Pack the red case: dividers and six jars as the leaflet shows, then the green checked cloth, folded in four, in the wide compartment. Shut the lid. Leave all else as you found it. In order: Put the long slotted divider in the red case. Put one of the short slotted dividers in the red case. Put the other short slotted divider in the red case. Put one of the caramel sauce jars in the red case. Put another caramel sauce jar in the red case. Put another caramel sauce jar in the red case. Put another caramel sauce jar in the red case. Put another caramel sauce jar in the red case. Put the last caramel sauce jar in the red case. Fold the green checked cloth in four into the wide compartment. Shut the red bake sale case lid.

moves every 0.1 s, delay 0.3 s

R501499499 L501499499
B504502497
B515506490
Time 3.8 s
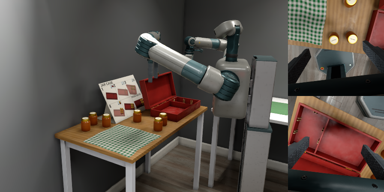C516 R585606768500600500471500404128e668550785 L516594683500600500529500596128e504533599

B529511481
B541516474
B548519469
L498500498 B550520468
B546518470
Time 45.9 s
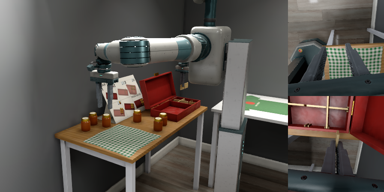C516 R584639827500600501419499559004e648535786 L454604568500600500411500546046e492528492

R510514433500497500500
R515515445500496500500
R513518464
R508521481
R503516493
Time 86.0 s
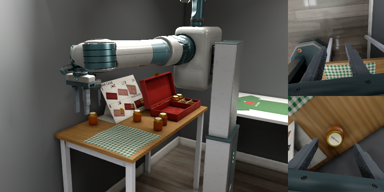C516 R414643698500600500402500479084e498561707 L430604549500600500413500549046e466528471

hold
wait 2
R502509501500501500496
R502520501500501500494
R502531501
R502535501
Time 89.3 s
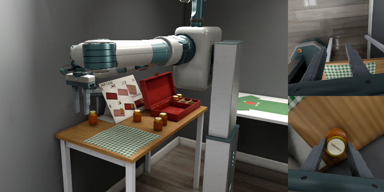C516 R415655699500600500402500479051e498568702 L430604549500600500413500549046e466528471

R559478489499498499500
R568479489499497499500
R575478491499497499500
R580479497499497499500
R582480505499497499500
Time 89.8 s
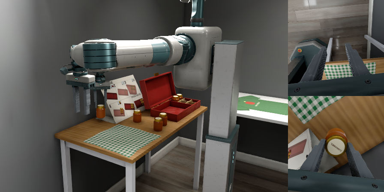C516 R431644696499600501403499477051e510565723 L431604549500600500413500549046e466528471

R582482514499497499500e557499543
R580484521499497499500e561497541
R579486527499497498500
R577487531
R577488534500497499500
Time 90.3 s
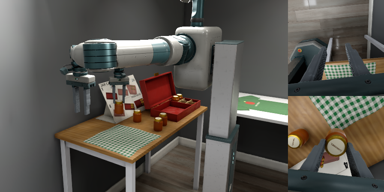C516 R460636696499600500404499473051e531564744 L431604549500600500413500549046e466528471

R576488535500497499500
R576488535500497499500
R576488535499497499500
R575488536500497499500
R574489538500497499500
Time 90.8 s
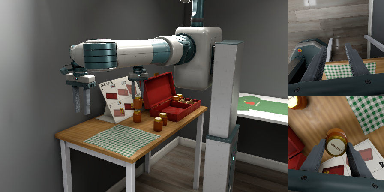C516 R491631709499600500405499469051e560560759 L431604549500600500413500549046e466528471

R573491540500497499500
R570494543500497499500
R567496548500497500500
R562498554500497500500
R558501558500497500500
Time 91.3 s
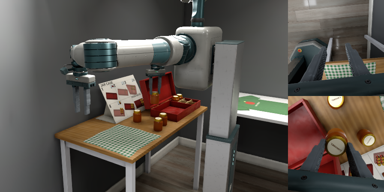C516 R524627726500600500406500465051e595551765 L431604549500600500413500549046e466528471

R554503561501497499500
R552505563501497499500
R551505564
R551506565501498500500
R551506565501497500500
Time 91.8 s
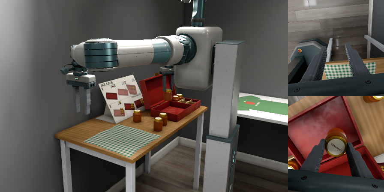C516 R548628749500600499408499461051e627539760 L431604549500600500413500549046e466528472

R551506565501497500500
R549505564501497500500e517492491
R546505560501497499500e511497494
R540504553
R531503540
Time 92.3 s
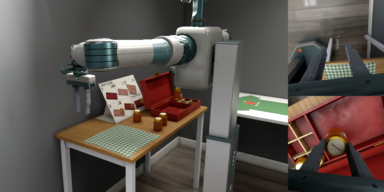C516 R568631776500600499410499457051e642530754 L431604549500600500413500549046e465528472

R522501527501499500500
R512500514
R506498505
hold
hold
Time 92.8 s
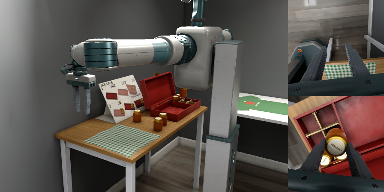C516 R581633794500600499411500455051e645529752 L431604549500600500413500549046e465528472

hold
hold
hold
R500498499
R499499498
R498499498
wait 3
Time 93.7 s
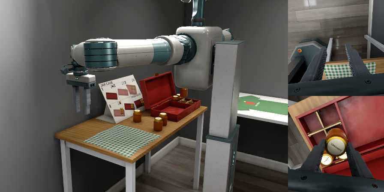C516 R583633796500600500411500455051e645529752 L431604549500600500413500549046e465528472

R500507500
R500517501
R500525500
R501527500
R501525499
R501522499
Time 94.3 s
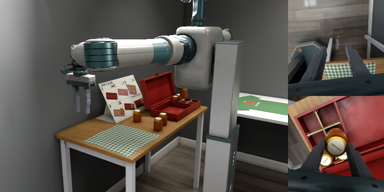C516 R582636796500600500411500455051e644530753 L431604549500600500413500549046e465528472

R501523499
R500524499
R501524499
R500522499
R501517499
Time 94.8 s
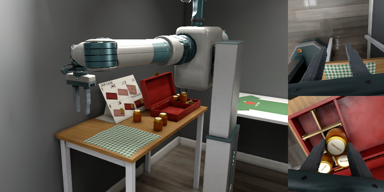C516 R582647796500600500411500455051e640533755 L431604549500600500413500549046e465528472

R500512499
R501507498
hold
hold
hold
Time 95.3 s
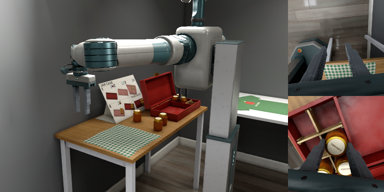C516 R582656796500600500411500455051e636536757 L431604549500600500413500549046e465528472

hold
R501501499500500500511
hold
hold
hold
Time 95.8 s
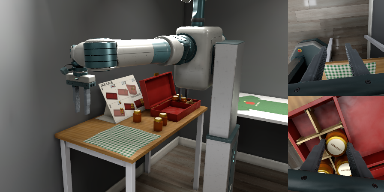C516 R582657796500600500411500455053e636537757 L431604549500600500413500549046e465528472

R500493499
R500484499
R497475495
R493470486500499500500
R483473471500498500503
R473483454500498500500
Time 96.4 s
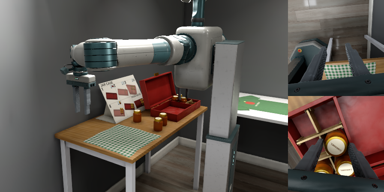C516 R582657796500600500411500455062e636536757 L431604549500600500413500549046e465528472

R464493441500497500500
R459499433499497500500
R457501431499497500500
R457501430499497501500
R457501430500496501504
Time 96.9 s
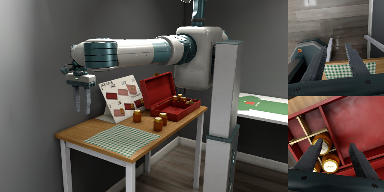C516 R574647784500600501412500453065e639533755 L431604549500600500413500549046e465528472

R458501430500496501500
R457501430500496500504e460525514
R457501430499497500500
R456501431499497500500
R456502432499497500500
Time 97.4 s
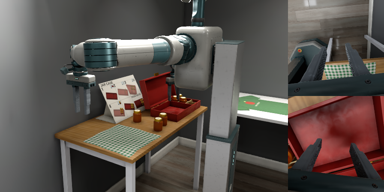C516 R557648755500600501414500448069e631539759 L431604549500600500413500549046e465528472

R454503433500496500503
R451504436500496500500e425539503
R447506439500496501500e419537498
R443508444499497500500
R439510448500497500503
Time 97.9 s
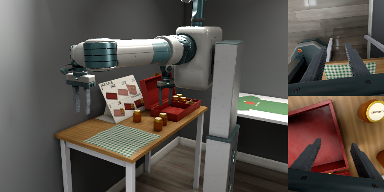C516 R538649727500600500417500445073e609553763 L431604549500600500413500549046e465528472

R436511452500497500500
R434512455500496501500
R433513457500496501500
R432513458500496501503
R432513458500497501500
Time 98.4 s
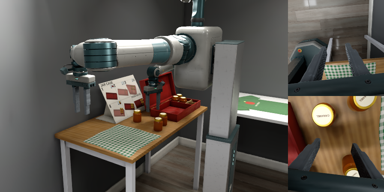C516 R514653704501600500420501441076e575568760 L431604549500600500413500549046e465528472

R432513459500497501500
R433513459500497501500
R433513459500496501503
R433514459500496501500
R435513460500496501500
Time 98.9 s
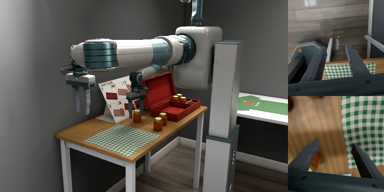C516 R486659686501600500423501437079e544577746 L431604549500600500413500549046e466528471

R439512463
R448510468500498502500
R461507476500498502500
R475504485
R488502494
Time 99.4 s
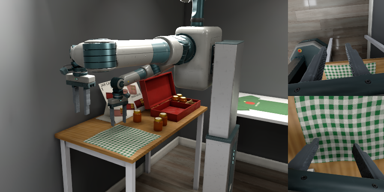C516 R459665669502600500426501433082e520581725 L430604549500600500413500549046e466528471

hold
hold
hold
R501499500
hold
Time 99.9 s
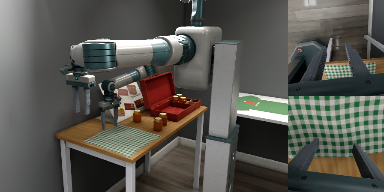C516 R447667662500600500427500431082e512582715 L431604549500600500413500549046e466528472

hold
R501499501
R502499502
hold
hold
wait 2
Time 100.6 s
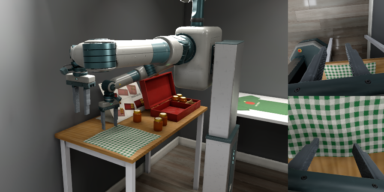C516 R447667662500600500427500431082e512582715 L431604549500600500413500549046e466528471

R501495500e498495498 L502494500e498495501
R501487500e498488498 L502487500e498488501
R501478500e498479499 L502478501e498480501
R501470500e498474500 L502470501e498475501
R502470501e499473500 L501469501e498474501
R502470501e499473499 L501469500e498473501
R502471501e499473498 L501471500e498473501
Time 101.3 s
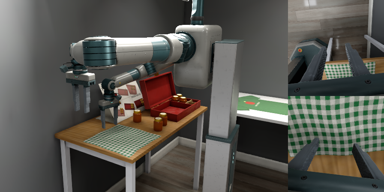C516 R447664662500600500427500431082e512578715 L431601549500600500413500549046e466525471

R501470500e499472498 L501470500e498472501
R501471500e499472498 L502471501e498471502
R501472500e499472498 L502471501e498471502
R501476500e499474497 L502475501e498472502
R501483501e499480496 L502482501e498477502
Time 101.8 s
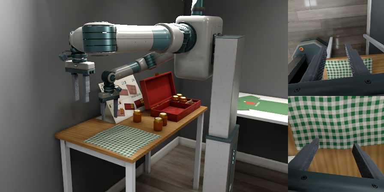C516 R448652663500600500427500431082e512567716 L430588549500600500413500549046e466514471

hold
hold
hold
R501498500 L501498500
hold
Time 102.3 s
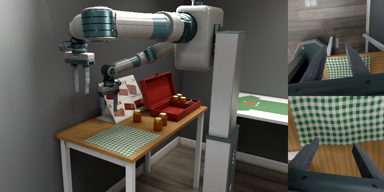C516 R447643663500600500427500431082e512557715 L431580549500600500413500549046e466504472

hold
B500499499
B499493490
B496482473
B493471456
B491462443
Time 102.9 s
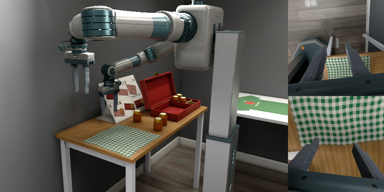C516 R448643663500600500427500432082e513557715 L430580549500600500413500550046e466504472

B490457437
B490458438
B492464446
B494474460
B497487479
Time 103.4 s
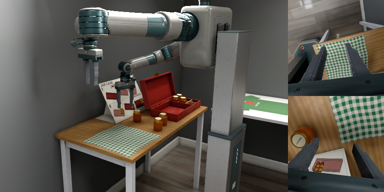C516 R474643700500600500416500446082e543557736 L437579591500600500424500565046e457504503

hold
hold
hold
hold
hold
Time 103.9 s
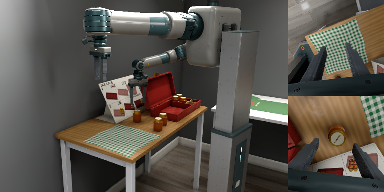C516 R490643715500600500411500454082e567557747 L443579610500600500430500572046e455504526

hold
hold
hold
hold
hold
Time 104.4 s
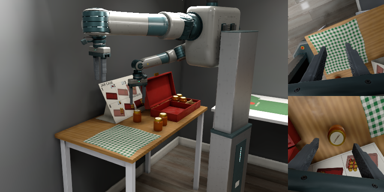C516 R490643716500600500411500454082e567557748 L443579611500600500430500572046e454504527

hold
hold
R502509500
R502520500500500500496
R502531499
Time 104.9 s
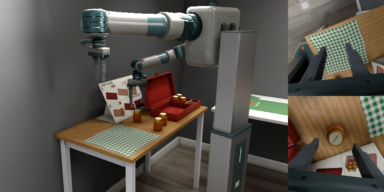C516 R490643715500600500411500454082e567557747 L442580610500600500430500572046e454504526

R502534500
R502533500
R502528500 L502499500
R502518500500500501500
hold
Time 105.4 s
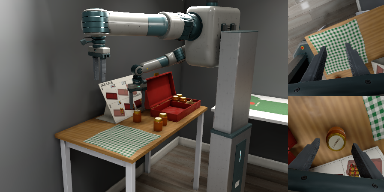C516 R490653715500600500411500454078e567561745 L442580610500600500430500572046e454504526

R501502500
hold
hold
R501499500500500500460
hold
